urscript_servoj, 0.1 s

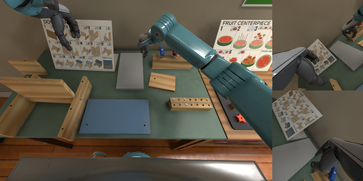R joints 72 13 -59 74 39 -69 31, 636 -31 982, 6 4 -100, 93 35 7, 11, tips 15 28 124, 15 65 125, 7 43 74. L joints 81 49 -46 119 61 -102 53, 494 230 1143, 1 -1 -100, -100 1 -1, 58, tips 15 -10 124, 21 -83 125, 4 -83 125. Torso joints 322. Base. Camera 134 1 1366, 56 1 -83, 2 -100 0
servoj([1.2539, 0.2227, -1.0289, 1.2963, 0.6788, -1.2074, 0.5424]) # right
rq_move(226) # right
set_thumb([0.015, 0.028, 0.124]) # right
set_index([0.015, 0.065, 0.125]) # right
set_middle([0.007, 0.043, 0.074]) # right
servoj([1.4139, 0.8536, -0.8098, 2.0732, 1.0719, -1.7888, 0.9299]) # left
rq_move(100) # left
set_thumb([0.015, -0.010, 0.124]) # left
set_index([0.021, -0.083, 0.125]) # left
set_middle([0.004, -0.083, 0.125]) # left
set_torso([0.322])
set_base([0.000, 0.000, 0.0000])

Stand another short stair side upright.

servoj([1.2550, 0.2195, -1.0302, 1.2934, 0.6773, -1.2080, 0.5431]) # right
rq_move(225) # right
set_index([0.015, 0.064, 0.125]) # right
servoj([1.4116, 0.8572, -0.8080, 2.0729, 1.0732, -1.7856, 0.9276]) # left
set_index([0.022, -0.083, 0.125]) # left
set_base([0.008, -0.035, 0.0004])
